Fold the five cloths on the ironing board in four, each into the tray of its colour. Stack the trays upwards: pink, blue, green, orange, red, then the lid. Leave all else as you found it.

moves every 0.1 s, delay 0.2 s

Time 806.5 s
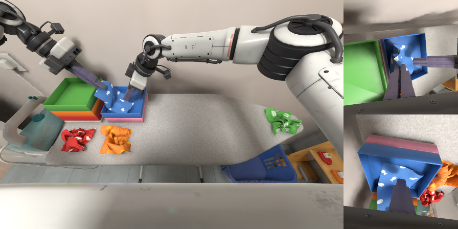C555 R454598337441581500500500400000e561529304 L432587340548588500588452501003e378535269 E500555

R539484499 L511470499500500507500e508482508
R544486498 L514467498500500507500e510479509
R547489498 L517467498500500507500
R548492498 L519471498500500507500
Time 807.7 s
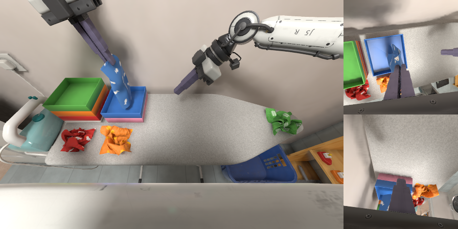C555 R513589334440580500500500400000e614529285 L457558337521598500598479500003e397515284 E500555

R544506497500500500500e523507476 L538497495500500505500e530487513
R542507497e520507478 L540499495500500504500e532490513
R541506497e517506479 L543502495500500503500e534492513
R540505498e514505481 L546505494500500503500
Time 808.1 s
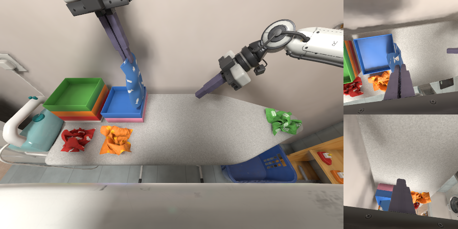C555 R534592333438579501500500400000e625532274 L474556335513599500599487500003e411509290 E500555

R538504499 L547507494500500503500
R536505499 L547509494500500503500
R532505499 L546511495500500502500
R527505499 L544512495500500502500
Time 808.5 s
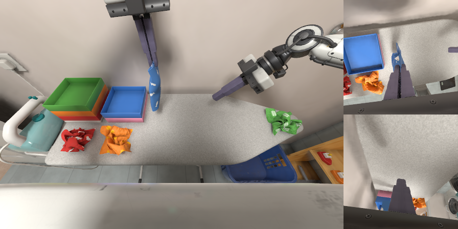C555 R551594332439579500500500400000e630534266 L494558333508600500600492501003e428507295 E500555

R521506499 L540513496501500502500
R516507500 L536514496501501502500
R511508500500500499500 L531517496
R508509500500500498500 L528521497500500499500
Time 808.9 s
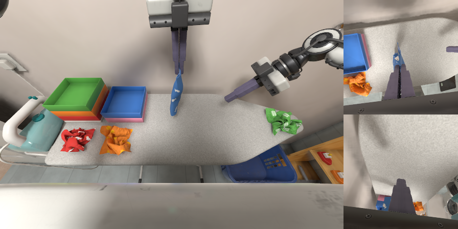C555 R562596331439579500500500400000e633536262 L513564330504600500600496500003e445508297 E500555

R506511500500500497500 L525524498500500497500e515509502
R504511500 L521525498500500497500
R502507500500500499500 L512516498
L504505499
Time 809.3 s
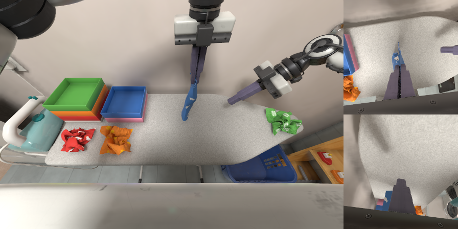C555 R565601331441581500500500400000e633537262 L526574329506600500600494500003e453513298 E500555

hold
R499500500
hold
L500500500
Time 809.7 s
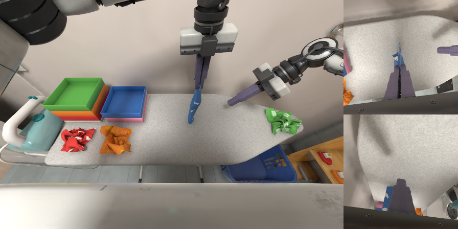C555 R566602331441581500500500400000e633537262 L527576329507600500600493500003e454513299 E500555

hold
L499500500
R497501500500500499500 L493503500500500498500
R493502501500500498500 L486506500500500496500
